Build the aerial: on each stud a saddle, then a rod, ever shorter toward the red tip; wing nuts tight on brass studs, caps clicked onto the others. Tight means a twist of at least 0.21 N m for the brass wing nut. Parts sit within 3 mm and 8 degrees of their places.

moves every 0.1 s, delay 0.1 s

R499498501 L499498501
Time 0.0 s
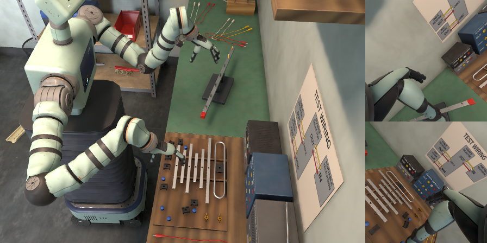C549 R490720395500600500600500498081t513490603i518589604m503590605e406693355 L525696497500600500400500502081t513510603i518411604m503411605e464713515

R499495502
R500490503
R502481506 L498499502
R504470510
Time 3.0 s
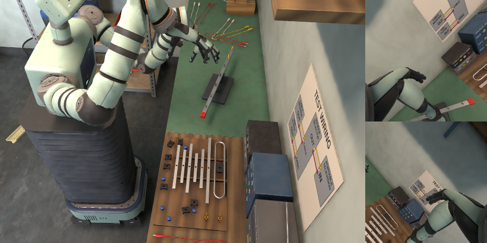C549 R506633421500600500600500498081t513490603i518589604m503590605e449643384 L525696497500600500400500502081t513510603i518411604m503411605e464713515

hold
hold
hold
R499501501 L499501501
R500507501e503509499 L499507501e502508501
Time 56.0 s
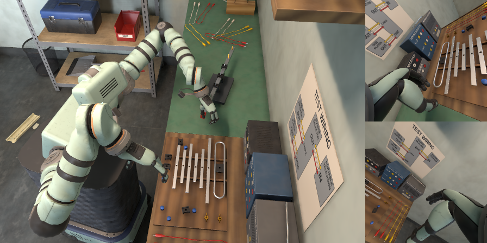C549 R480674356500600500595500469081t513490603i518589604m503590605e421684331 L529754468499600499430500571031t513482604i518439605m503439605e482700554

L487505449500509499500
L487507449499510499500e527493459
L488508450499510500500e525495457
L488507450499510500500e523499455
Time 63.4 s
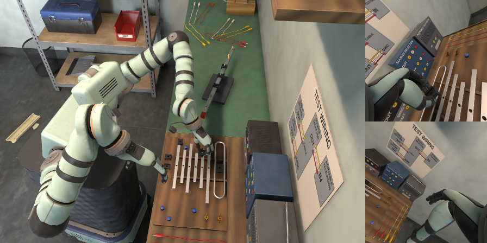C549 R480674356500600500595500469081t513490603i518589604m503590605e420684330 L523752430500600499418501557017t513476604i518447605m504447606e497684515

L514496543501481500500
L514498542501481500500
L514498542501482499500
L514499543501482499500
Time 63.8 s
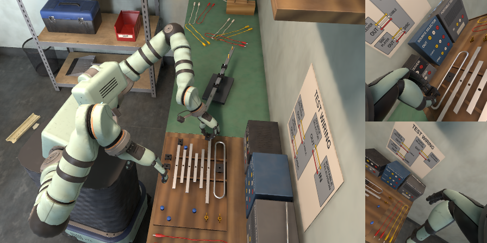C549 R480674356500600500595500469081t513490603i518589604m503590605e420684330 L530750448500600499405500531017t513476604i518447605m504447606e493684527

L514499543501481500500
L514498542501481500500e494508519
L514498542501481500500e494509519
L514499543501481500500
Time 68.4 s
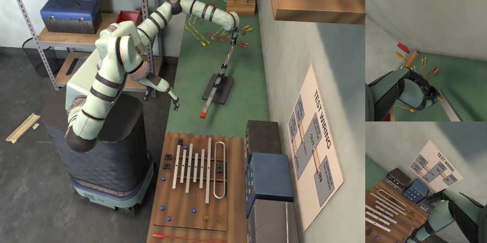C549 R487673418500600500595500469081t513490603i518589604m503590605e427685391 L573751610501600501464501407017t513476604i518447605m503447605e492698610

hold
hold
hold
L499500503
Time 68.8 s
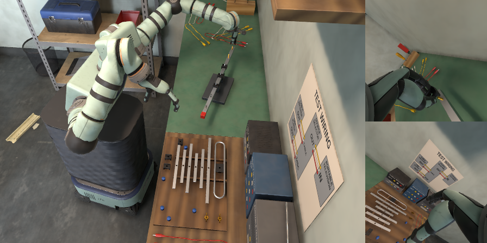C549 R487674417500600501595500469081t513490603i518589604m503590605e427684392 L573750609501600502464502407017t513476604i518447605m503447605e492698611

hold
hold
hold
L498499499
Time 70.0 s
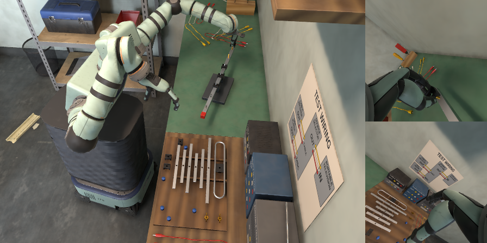C549 R487674418500600500595500469081t513490603i518589604m503590605e427684392 L573754609501600502461502408017t513476604i518447605m503447606e492699612

L499502500
L499502500
L499503500
L498504500
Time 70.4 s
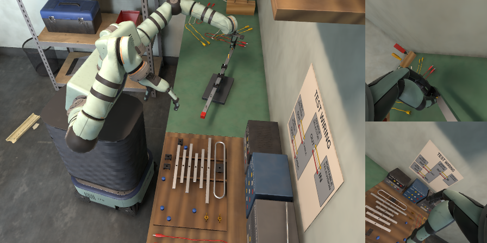C549 R487674418500600500595500469081t513490603i518589604m503590605e427684392 L573756609501600502460502408017t513476604i518447605m503447606e492700612

L498504499
L499503499
L499503499
L498504499
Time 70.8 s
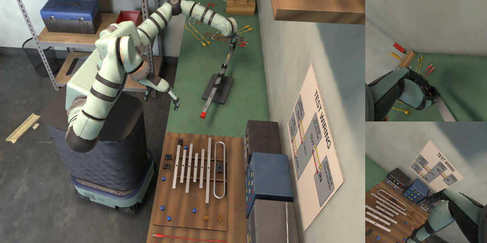C549 R487674418500600500595500469081t513490603i518589604m503590605e427684392 L573759609501600502460502408017t513476604i518447605m503447606e492701612

L498504500
L499503500
L499503499
L499502499e505505498
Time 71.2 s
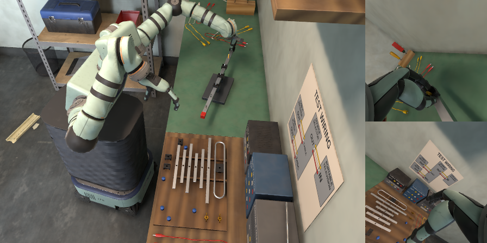C549 R487674418500600500595500469081t513490603i518589604m503590605e427684392 L573761609501600502460502408017t513476604i518447605m503447606e493701612

hold
L498499500
hold
hold
Lt501484495i500510496m501507497
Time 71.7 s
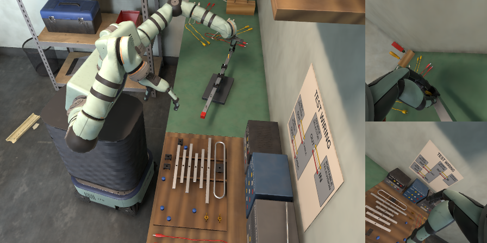C549 R487674418500600500595500469081t513490603i518589604m503590605e427684392 L573762609501600502460502408017t512476604i518447605m503447606e493702613

Lt500495499i500503499m500502499
Lt500501500i500499500m500499500
Lt500501500i500499500m500499500
Lt500502500i500498500m500498500
Lt500502500i500498500m500498500
Lt500506500i500495500m500494500
Lt500506500
Lt500506500
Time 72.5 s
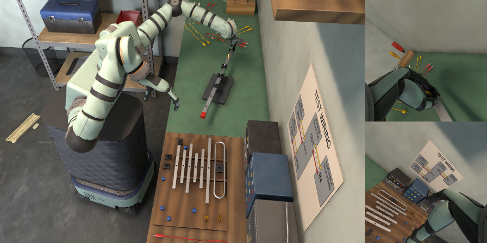C549 R487674418500600500595500469081t513490603i518589604m503590605e427684392 L573762609501600502460502408027t512481604i518441605m503441606e493702613

hold
hold
Lt501501500
L499497499m501500499
L498493499
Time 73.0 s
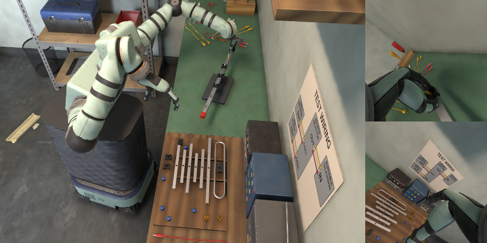C549 R487674418500600500595500469081t513490603i518589604m503590605e427684392 L573762609501600502460502408033t513484604i518439605m503439606e493702613

L497488497501501500500t500499500
L494482489501503500500t500498500
L490478480500505500500
L484482470500507500500
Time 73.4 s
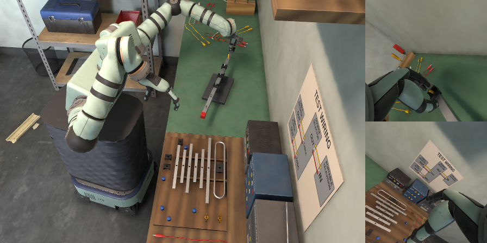C549 R487674418500600500595500469081t513490603i518589604m503590605e427684392 L571756605501600502457503410032t513483604i518439605m504439605e492701613

L480489462500509500500
L478494457500511501500
L477497454499512501500
L476498453499512501500
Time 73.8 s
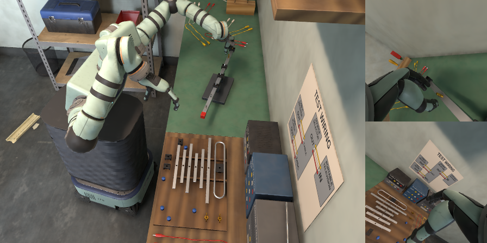C549 R487674418500600500595500469081t513490603i518589604m503590605e427684392 L563753588502600502444503417031t513483604i518439605m504439605e490699614

L476498453499511501500
L476498453500511501500e508489486
L476499453499512501500e509488484
L476499454499512501500
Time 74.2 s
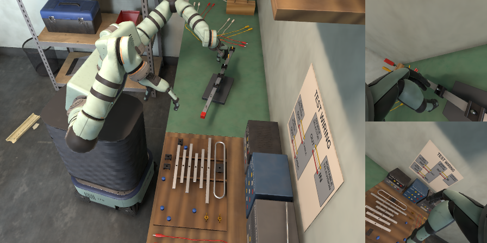C549 R487674418500600500595500469081t513490603i518589604m503590605e427684392 L553752568502600502431503428031t513483604i518439605m504439605e491696611

L476498454499512501500
L476499453500512501500
L476499453500512501500
L476499453499512501500
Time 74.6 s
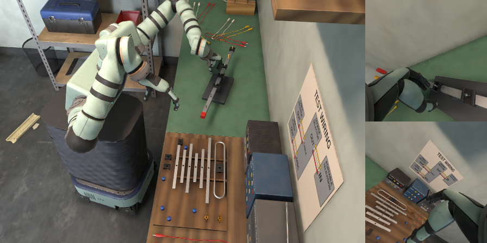C549 R487674418500600500595500469081t513490603i518589604m503590605e427684392 L541752545502600502417502444031t513483604i518439605m504439605e497690600

L476498453499512501500
L476499454499511501500
L476500454499511501500
L476503454499512501500
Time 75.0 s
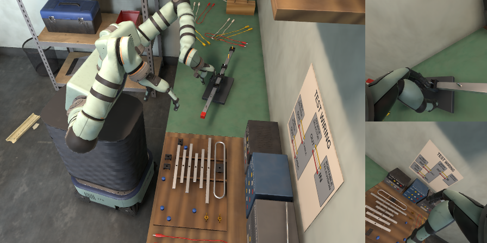C549 R487674418500600500595500469081t513490603i518589604m503590605e427684392 L532753527501600501410502457031t513483604i518439605m504439605e500686589

L477507454499512501500
L477510455499512501500
L477511455499512500500
L477512456499511500500
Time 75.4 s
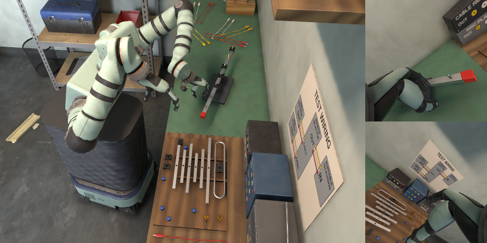C549 R487674418500600500595500469081t513490603i518589604m503590605e427684392 L522756507501600501404501474031t513483604i518439605m504439605e504683572

L477512456499511501500
L477511455499512501500
L477511455499512501500
L477511456499512500500
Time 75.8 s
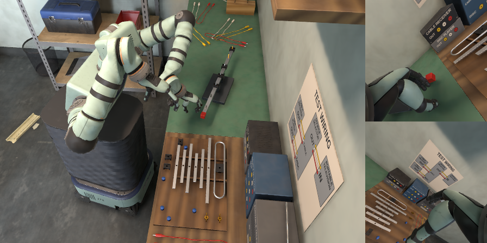C549 R487674417500600500595500469081t513490603i518589604m503590605e427684392 L512762487501600501400501491031t513483604i518439605m504439605e505685552

L478511457499511500500
L480511462499510501500
L484511469499509501500e500520474
L489510479499506500500
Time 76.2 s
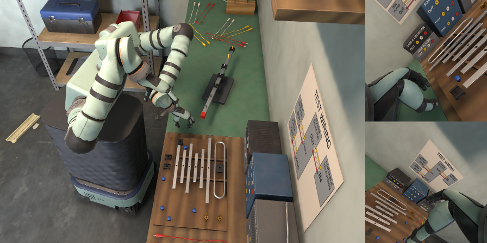C549 R487674417500600500595500469081t513490603i518589604m503590605e427684392 L503767470500600502400500506031t513483604i518439605m504439605e503690535

L494508488499503500500
L497504496
L498500500
hold
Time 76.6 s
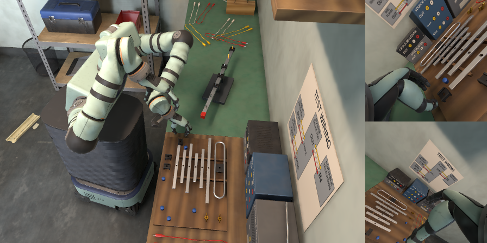C549 R487674417500600500595500469081t513490603i518589604m503590605e427684392 L501770465500600501401500510031t513483604i518439605m504439605e502694529

hold
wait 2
L500499502
L500499503
hold
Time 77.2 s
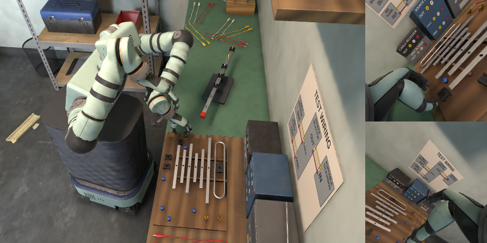C549 R487674417500600500595500469081t513490603i518589604m503590605e427684392 L501771465500600501401500511031t513483604i518439605m504439605e503694530

hold
hold
L499501496499501500500
L498504492
L498509492
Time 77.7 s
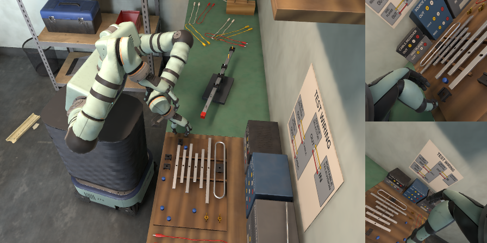C549 R487674417500600500595500469081t513490603i518589604m503590605e427684392 L501771464500600500401500511031t513483604i518439605m504439605e503695529

L499513494
L499514497
L499513500
L499510501
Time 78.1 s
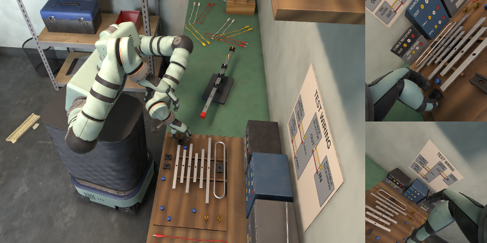C549 R487674417500600500595500469081t513490603i518589604m503590605e427684392 L500777461500600501401500511031t513483604i518439605m504439605e503699526

L499506501
hold
hold
Lt499498500i500503500m500502500
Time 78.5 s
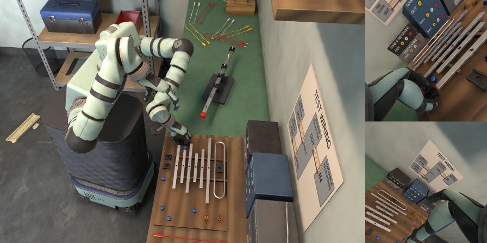C549 R487674417500600500595500469081t513490603i518589604m503590605e427684392 L500780461500600500401500511031t513483604i518439605m504439605e503701524

L500499501t499495500i500505500m500504500
Li500505500m500504500
Lt500496500i500505500m500504500
Lt500496500i500505500m500504500
Lt500496500i500506500m500504500
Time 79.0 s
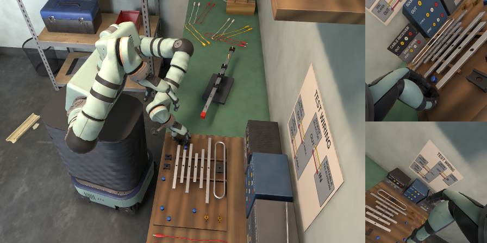C549 R487674417500600500595500469081t513490603i518589604m503590605e427684392 L501780461500600500401500511022t512478604i518445606m504443605e503701525

Lt500501500i500500499m500504500
L499499502t501496499i500504499m499500500
Lt502487496i499509497m500502499
Lt502479493i499514496m500504498
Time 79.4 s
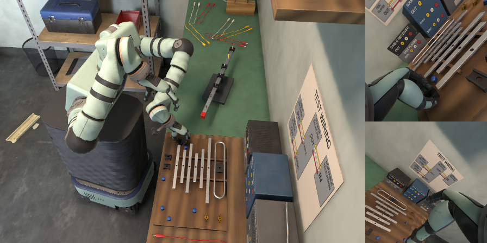C549 R487674417500600500595500469081t513490603i518589604m503590605e427684392 L500780461500600500401500511020t512479605i518447605m504446605e503701525

Lt502478492i499515494m500506497
hold
Lt502479493m500506497
hold
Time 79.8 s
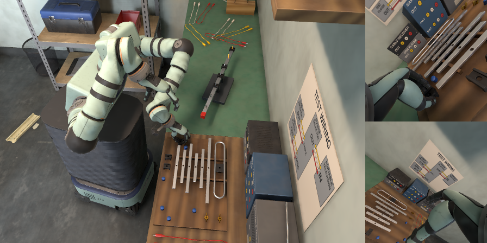C549 R487674417500600500595500469081t513490603i518589604m503590605e427684392 L500780461500600500401500511017t512476604i518448605m503446605e503701525

hold
L500494503
L502490507499499500500
L507483516499496500500
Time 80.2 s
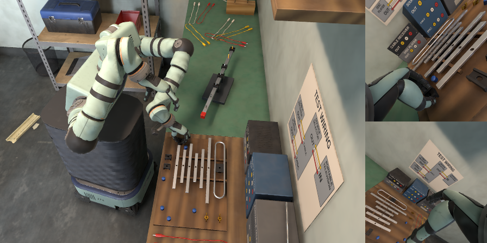C549 R487674417500600500595500469081t513490603i518589604m503590605e427684392 L501780461500600500401500511017t512476604i518448605m503446604e503701525

L511476525500492500500
L515472534501490500500
L519471540501489500500
L520471542500488500500e503482538
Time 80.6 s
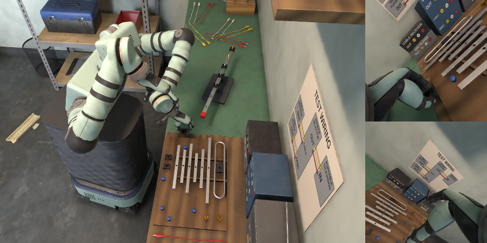C549 R487674417500600500595500469081t513490603i518589604m503590605e427684392 L506771471500600499400500501017t512476604i518448605m503446604e504692535

L520471543500487499500e501483540
L520472544501487499500e498484539
L520474544501487500500e497488539
L522477545501487500500
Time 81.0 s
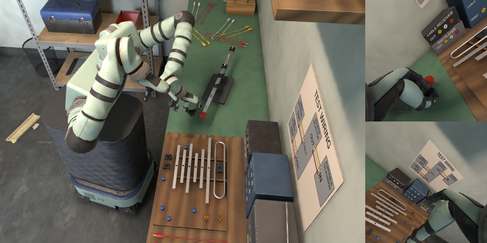C549 R487674417500600500595500469081t513490603i518589604m503590605e427684392 L515759490501600499401501483017t512476604i518448605m503446604e504684553

L522484547501486500500
L523490548501486500500
L524495549501486500500
L524498550501485500500
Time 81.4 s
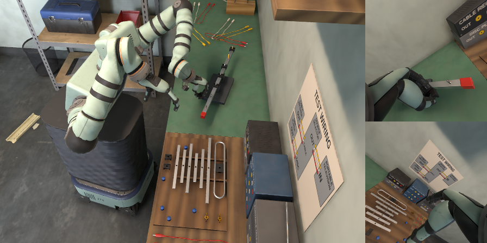C549 R487674417500600500595500469081t513490603i518589604m503590605e427684392 L525752509501600499407500463017t512476604i518448605m503446604e502681571

L523499550501485500500
L523499549501486500500
L524498549501486499500
L524498549501485499500
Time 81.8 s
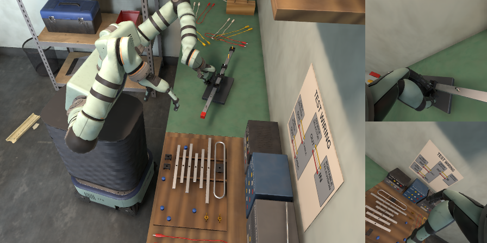C549 R487674418500600500595500469081t513490603i518589604m503590605e427684392 L536752530500600499417500444017t512476604i518448605m503446604e500684587

L523499549501485500500
L523499550501486500500
L524499550501486499500
L524499549501485499500
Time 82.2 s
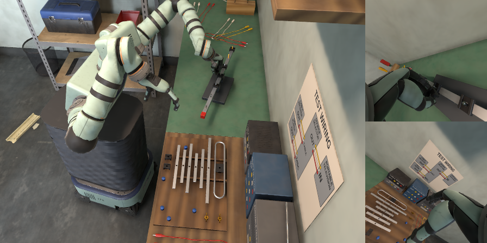C549 R487674418500600500595500469081t513490603i518589604m503590605e427684392 L546752551500600499431500428017t512476604i518448605m503446604e496688599

L523499549501485500500
L523498549501486500500
L523498548502486499500
L521499544502487499500
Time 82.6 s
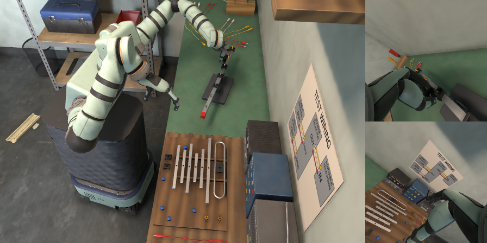C549 R487674418500600500595500469081t513490603i518589604m503590605e427684392 L557752572500600500448500415017t512476604i518448605m503446604e494693606

L517499537501490499500
L511501527501493499500
L506502517501495499500
L503501508
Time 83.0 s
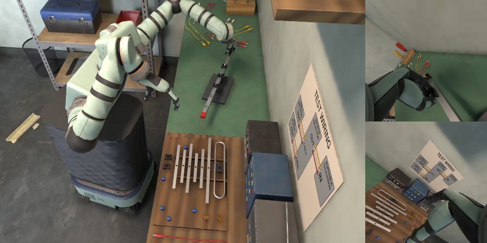C549 R487674418500600500595500469081t513490603i518589604m503590605e427684392 L565753588500600501462501407017t512476604i518448605m503446604e494696608

hold
hold
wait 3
L498498499
hold
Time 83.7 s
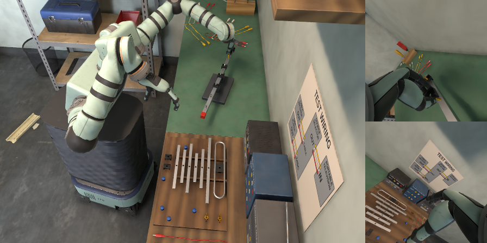C549 R487674418500600500595500469081t513490603i518589604m503590605e427684392 L566753590501600501464502407017t512476604i518448605m503446604e494696608

L498498499
hold
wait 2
L499500500500499500500
L499501500500498499500
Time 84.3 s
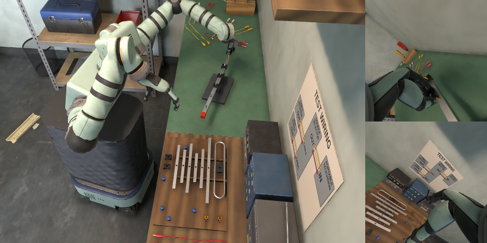C549 R487674418500600500595500469081t513490603i518589604m503590605e427684392 L566753590501600501464502407017t512476604i518448605m503446604e494696608

L499502500500497498500t504478492i499514495m501506498
L499502500500497499500
L499502500
L499502500
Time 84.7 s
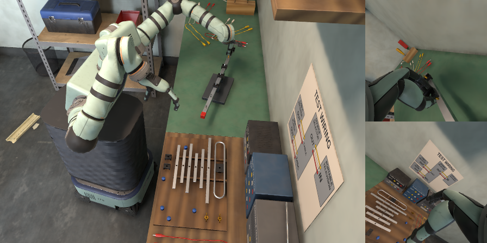C549 R487674418500600500595500469081t513490603i518589604m503590605e427684392 L566755590502600502468502405017t512476604i517447605m504446604e495696607

L499503500
L499503499
L499503499
L499503500
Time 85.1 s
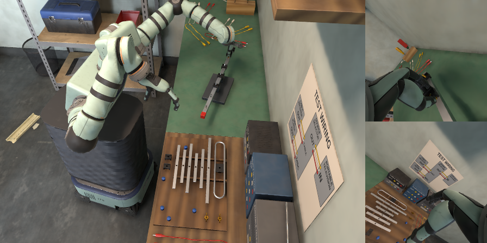C549 R487674418500600500595500469081t513490603i518589604m503590605e427684392 L566757590502600502468502405017t513476604i517447605m504446604e495697607

L499504500
L499504500
L499504500
L499503500
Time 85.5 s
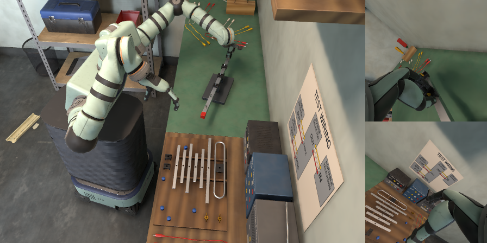C549 R487674418500600500595500469081t513490603i518589604m503590605e427684392 L566759590502600502468502405017t513476604i517447605m504446604e496698607

L499503500
L499504500
L499504500
L499502500t502479493i500515495
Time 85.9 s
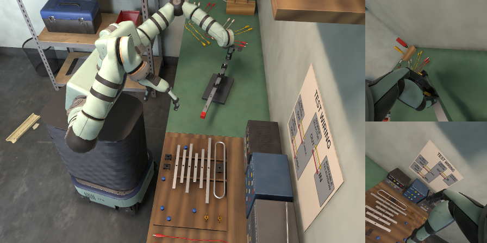C549 R487674418500600500595500469081t513490603i518589604m503590605e427684392 L566761590502600502468502405017t513476604i517447605m504446604e496698607

hold
L499500500
hold
hold
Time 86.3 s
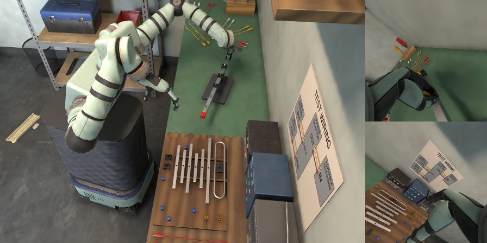C549 R487674418500600500595500469081t513490603i518589604m503590605e427684392 L566762590502600501468502405017t512476604i517447606m504446605e496698607

L499499500
hold
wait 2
L499498500
hold
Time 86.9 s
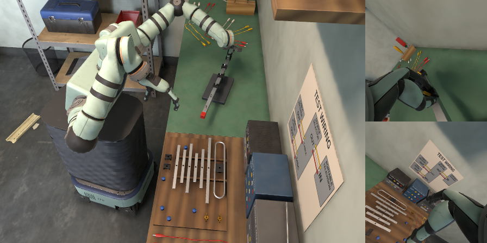C549 R487674418500600500595500469081t513490603i518589604m503590605e427684392 L566762590502600501468502405017t512476604i517447606m504446605e496698607

hold
hold
L499499500t502485496i500511497m500504499
Lt500496499i500503499m500501500
L499500500t500501500i500499500m500499500
